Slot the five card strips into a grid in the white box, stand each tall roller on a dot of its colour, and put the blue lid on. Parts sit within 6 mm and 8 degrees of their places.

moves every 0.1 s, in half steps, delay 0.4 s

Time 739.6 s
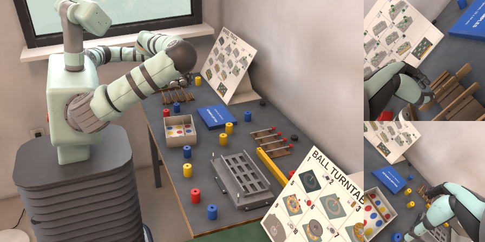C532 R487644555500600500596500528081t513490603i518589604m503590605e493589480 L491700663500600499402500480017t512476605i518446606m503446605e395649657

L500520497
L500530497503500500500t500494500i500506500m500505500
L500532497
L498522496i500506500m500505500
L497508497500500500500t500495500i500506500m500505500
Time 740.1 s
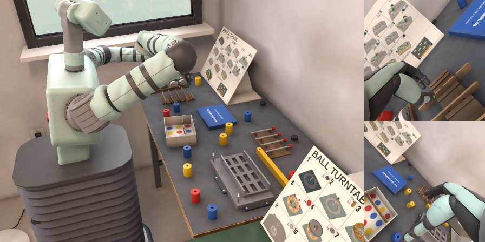C532 R487644555500600500596500528081t513490603i518589604m503590605e493589480 L491701663500600499402500480017t512476605i518446606m503446605e395649657

Lt500495500i500506500m500505500
Lt500495500i500506499m500505500
Lt500496500i499504499
Lt501495498i499504498m500501499
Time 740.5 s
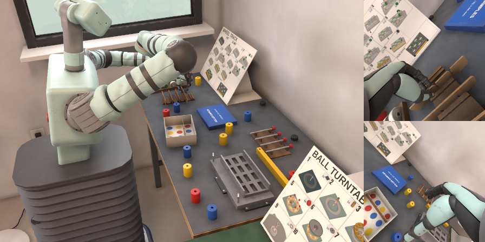C532 R487644555500600500596500528081t513490603i518589604m503590605e493589480 L492707663500600500402500480008t513471605i518451606m503450605e396654655

Lt501492497i499506498
L498486499
L500470497t501491497i499507498m501503499
L498448490i499508497
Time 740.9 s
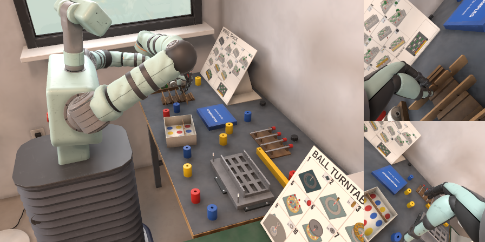C532 R487644555500600500596500528081t513490603i518589604m503590605e493589480 L491708663500600500402500480000t512468605i518456606m503455606e396654655

L495426478
L494430455
L488454424500502500500
L485476403498504499500
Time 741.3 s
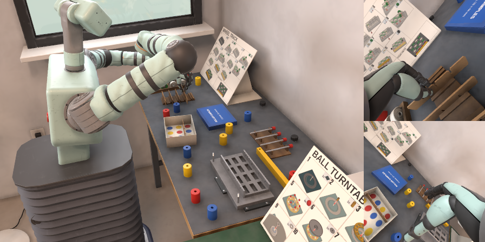C532 R487644555500600500596500528081t513490603i518589604m503590605e493589480 L491706663500600500402500480000t513467605i518456606m503455605e395652656

L483492396500504497500
L484500395500504497500
L486500396498504499500
L486500396498504499500
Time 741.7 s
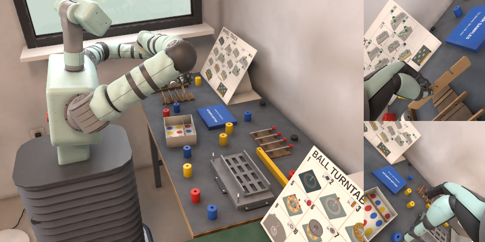C532 R487644555500600500596500528081t513490603i518589604m503590605e493589480 L490693653500600501402501481000t512467605i517457606m504455605e394645658

L484500395500506497500e531542485
L484500395500506497500i500506498e537548481
L484500395
L486500396500504497500
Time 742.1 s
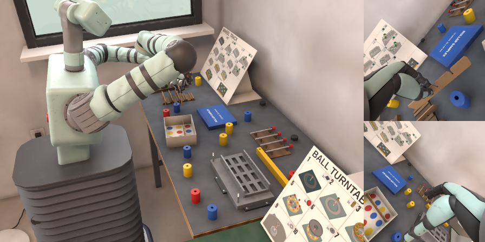C532 R487644555500600500596500528081t513490603i518589604m503590605e493589480 L487692631502600501401502484000t512467605i517457606m504455605e395648657

L486500396500506497500
L485500398
L485500403500504500500
L488500419
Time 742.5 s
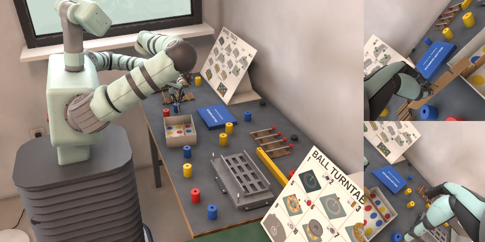C532 R487644555500600500596500527081t513490603i518589604m503590605e493589480 L484693608504600501401504487000t513467605i518456606m504455605e403657653

L491498443
L493498465
hold
L498496496
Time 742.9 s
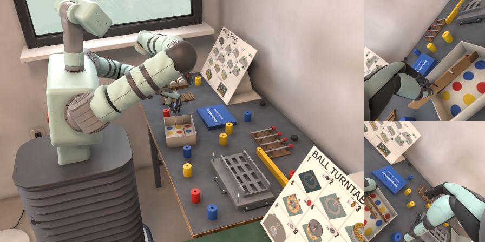C532 R487644555500600500596500527081t513490603i518589604m503590605e492589480 L481694585506600501401506490000t513467605i518456606m504455605e416668644

L498496499
hold
hold
L500504500498494496500
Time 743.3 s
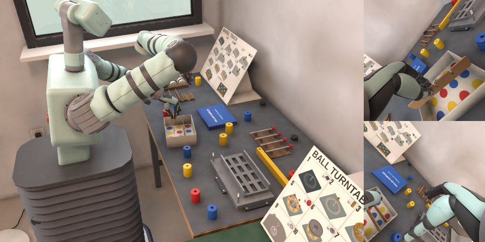C532 R487644555500600500596500528081t513490603i518589604m503590605e492589480 L480694577505600501401506490000t513467605i518456606m504455605e422672639

L500510500497488495500
L498516499497490497500
L498522499
L498528499
L498534499
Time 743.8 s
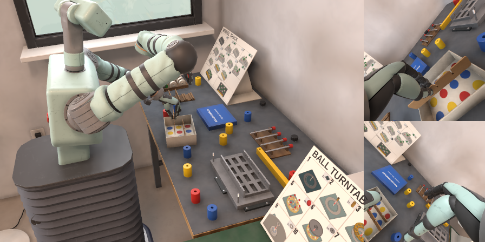C532 R487644555500600500596500528081t513490603i518589604m503590605e492589480 L480695577507600500401507487000t513467605i518456606m504455605e421673638

L498534499
L498532499
L498524499
L498514499
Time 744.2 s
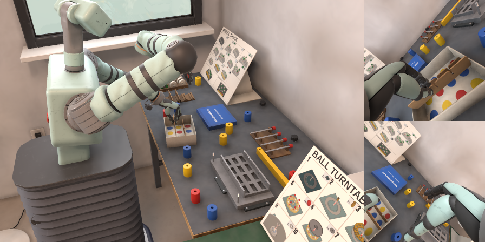C532 R487644555500600500596500528081t513490603i518589604m503590605e492589480 L480701577507600499402507484000t513467605i518456606m504455605e419676637

L498508499
Lt501494498i499504499
L497500497t500498500i500501500m500501500
Lt500501500i500499500m500499500
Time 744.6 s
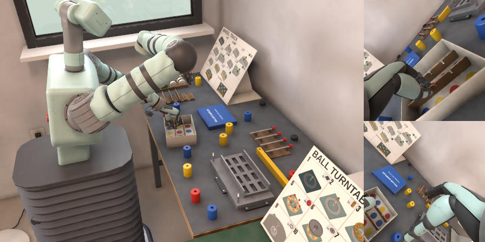C532 R487644555500600500596500528081t513490603i518589604m503590605e492589480 L481708577508600499402507484000t513467605i518456606m504455605e416678637

Lt500501500m500498500
Lt500502500i500498500m500498500
Lt500502500i500497500m500497500
L500496497t500505500i500493500m500494500
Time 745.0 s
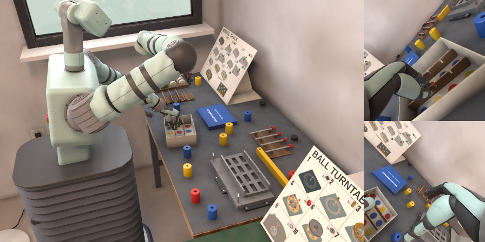C532 R487644555500600500596500528081t513490603i518589604m503590605e493589480 L480709577508600499402508484000t512468605i518456606m504455606e415678637

Li500492500
Li500495500
hold
hold
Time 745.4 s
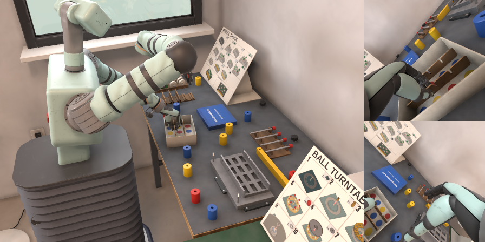C532 R487644555500600500596500528081t513490603i518589604m503590605e493589480 L480709577508600499402507484005t512470605i518454606m504452606e415678637

hold
hold
hold
hold
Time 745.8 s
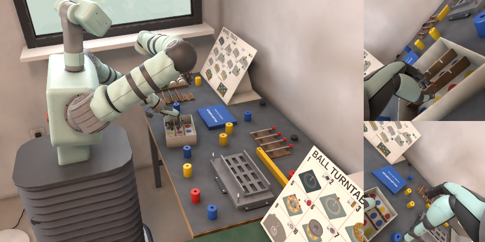C532 R487644555500600500596500528081t513490603i518589604m503590605e492589480 L481709577508600499402507484014t512474605i518448606m504447606e415678637

hold
hold
hold
L498480499
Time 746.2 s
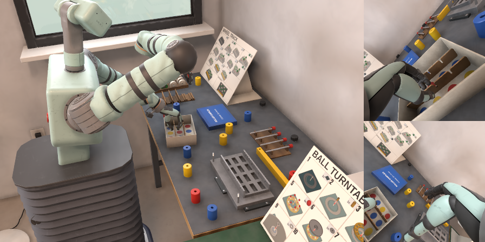C532 R487644555500600500596500528081t513490603i518589604m503590605e492589480 L481709577508600499402507484014t512474605i518448606m504447606e415678637

L497460503
L499446523
L501442548t501501500e496448541
L502462575502500501500t501502500i500498500m499498500e469436555
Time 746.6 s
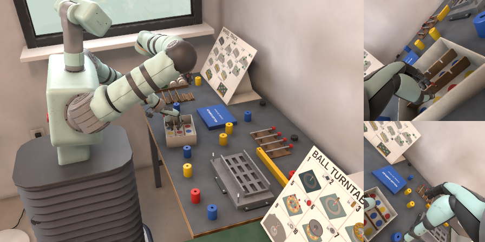C532 R487644555500600500596500528081t513490603i518589604m503590605e493589480 L480709577508600499402507484014t512474605i518448606m504447606e415678637

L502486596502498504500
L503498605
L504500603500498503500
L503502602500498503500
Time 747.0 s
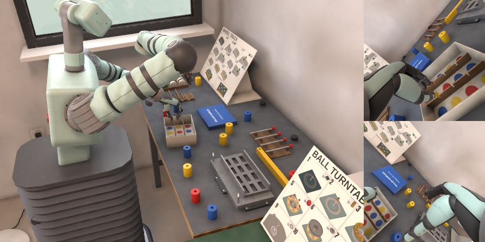C532 R487644555500600500596500528081t513490603i518589604m503590605e493589480 L481698585508600499402507484014t513474605i518447606m504447606e415672642

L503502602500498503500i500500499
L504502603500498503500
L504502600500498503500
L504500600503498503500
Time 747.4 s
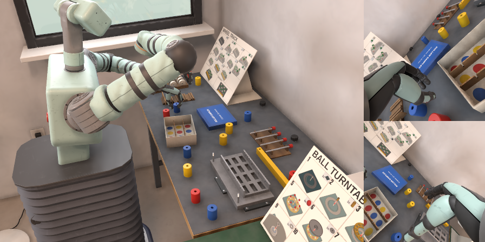C532 R487644555500600500596500528081t513490603i518589604m503590605e492589480 L482698606505600500402505483017t513476605i518446606m503445606e402658653

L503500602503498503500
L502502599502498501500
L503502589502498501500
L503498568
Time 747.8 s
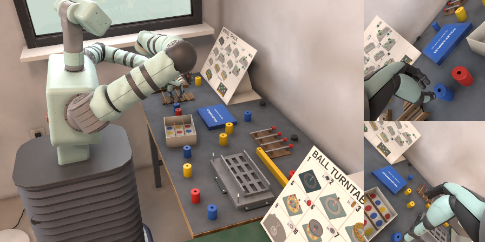C532 R487644555500600500596500528081t513490603i518589604m503590605e493589480 L483699632502600499402502482017t513476605i518446605m503445606e392646657

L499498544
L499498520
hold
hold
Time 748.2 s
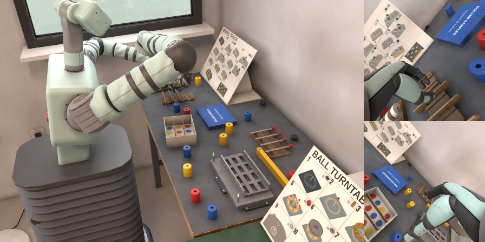C532 R487644555500600500596500528081t513490603i518589604m503590605e493589480 L483700653501600500402501481017t513476605i518446605m503445606e389639658

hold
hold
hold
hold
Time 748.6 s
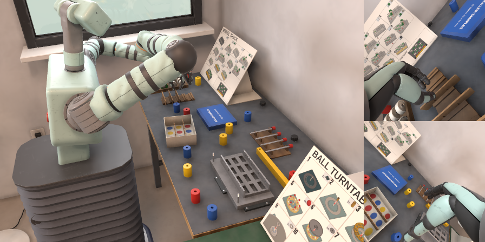C532 R487644555500600500596500528081t513490603i518589604m503590605e493589480 L484700658501600500402501481017t513476605i518446605m503445606e389639659

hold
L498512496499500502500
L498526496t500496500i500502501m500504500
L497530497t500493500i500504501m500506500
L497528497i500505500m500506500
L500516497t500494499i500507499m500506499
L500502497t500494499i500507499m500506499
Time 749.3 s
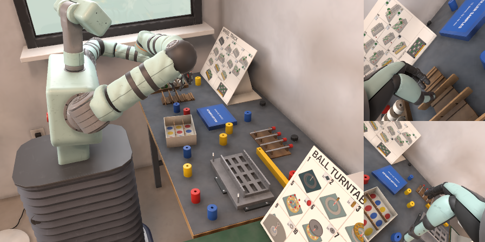C532 R487644555500600500596500528081t513490603i518589604m503590605e493589480 L484703657500600500402500481017t513475605i518446605m503446606e389640658

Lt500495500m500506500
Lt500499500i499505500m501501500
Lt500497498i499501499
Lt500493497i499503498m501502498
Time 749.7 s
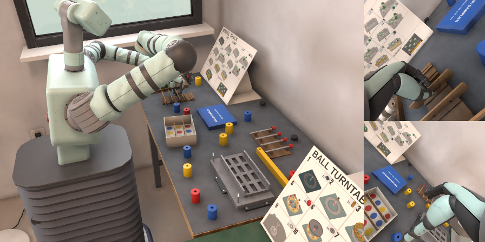C532 R487644555500600500596500528081t513490603i518589604m503590605e493589480 L483708657500600500402500481003t513468605i518452605m503453605e389644658

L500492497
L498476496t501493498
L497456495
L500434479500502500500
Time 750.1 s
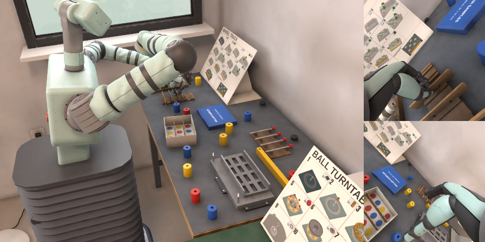C532 R487644555500600500596500528081t513490603i518589604m503590605e493589480 L483708657500600500402500481000t513467605i518455605m504455605e389644658

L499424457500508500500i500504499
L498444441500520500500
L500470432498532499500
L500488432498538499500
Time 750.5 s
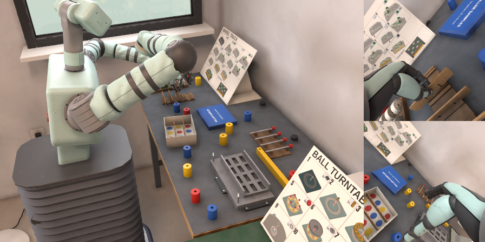C532 R487644555500600500596500528081t513490603i518589604m503590605e493589480 L483703657500600500402500481000t513466604i517454605m504455605e389641658

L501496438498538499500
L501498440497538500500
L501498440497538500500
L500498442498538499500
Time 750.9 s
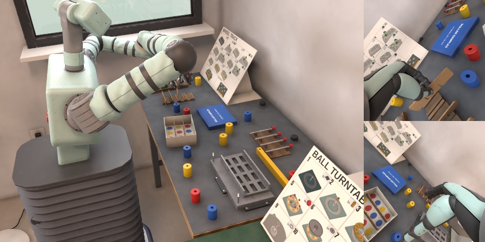C532 R487644555500600500596500528081t513490603i518589604m503590605e493589480 L484692644501600500400501499000t513466604i518455605m504455605e389634659

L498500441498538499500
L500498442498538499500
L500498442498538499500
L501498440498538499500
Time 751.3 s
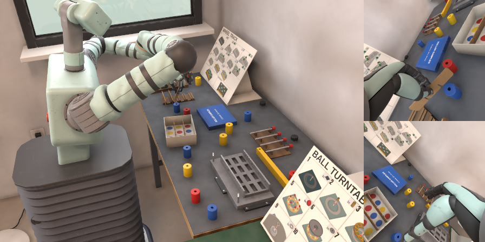C532 R487644555500600500596500528081t513490603i518589604m503590605e493589480 L484692632501600499403501524000t513466604i518455605m504455605e392637659

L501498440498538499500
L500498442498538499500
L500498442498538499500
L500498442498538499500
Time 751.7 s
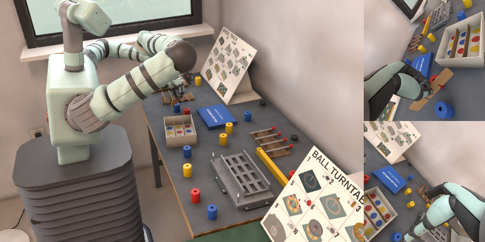C532 R487644555500600500596500528081t513490603i518589604m503590605e492589480 L484693618501600498416503555000t513466604i518455605m504455605e396642658

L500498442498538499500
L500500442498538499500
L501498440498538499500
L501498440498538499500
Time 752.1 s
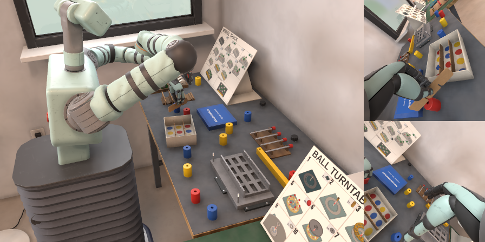C532 R487644555500600500596500528081t513490603i518589604m503590605e492589480 L485693606501600496433504575000t513466604i518455605m504455605e404647656

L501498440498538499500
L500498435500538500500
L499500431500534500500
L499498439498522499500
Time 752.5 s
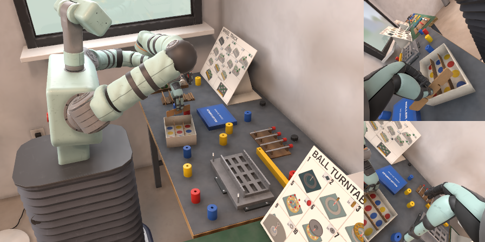C532 R487644555500600500596500528081t513490603i518589604m503590605e492589480 L485693592501600495462505592000t513466604i518455605m504455605e413652652

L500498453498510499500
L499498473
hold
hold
